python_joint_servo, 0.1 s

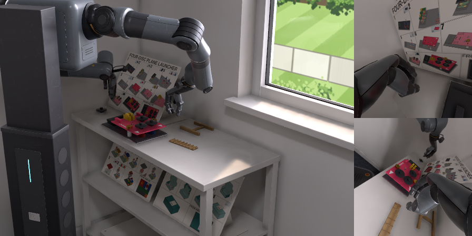R joints -17 89 -28 101 -46 36 84, 365 -354 139, 0 0 -100, 45 89 0, 21, tips 17 28 124, 25 66 125, 6 65 124, -13 40 66. L joints 32 20 -62 89 0 -84 89, 558 31 117, 0 0 -100, -93 -38 0, 21, tips 16 -28 124, 25 -65 125, 6 -66 125, -13 -40 67. Torso joints 771. Base. Camera -1542 -1036 849, 89 31 -34, 33 -94 0
right.servo_j([-0.292, 1.548, -0.490, 1.762, -0.806, 0.632, 1.473])
right.gripper.move(0.021)
right.move_thumb(0.017, 0.028, 0.124)
right.move_index(0.025, 0.066, 0.125)
right.move_middle(0.006, 0.065, 0.124)
right.move_ring(-0.013, 0.040, 0.066)
left.servo_j([0.550, 0.354, -1.077, 1.549, -0.001, -1.467, 1.562])
left.gripper.move(0.021)
left.move_thumb(0.016, -0.028, 0.124)
left.move_index(0.025, -0.065, 0.125)
left.move_middle(0.006, -0.066, 0.125)
left.move_ring(-0.013, -0.040, 0.067)
torso.move(0.771)
base.move(0.000, 0.000, 0.000)

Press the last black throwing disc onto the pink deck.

right.move_ring(-0.013, 0.040, 0.067)
left.servo_j([0.568, 0.333, -0.987, 1.425, 0.009, -1.537, 1.691])
left.move_ring(-0.013, -0.040, 0.066)
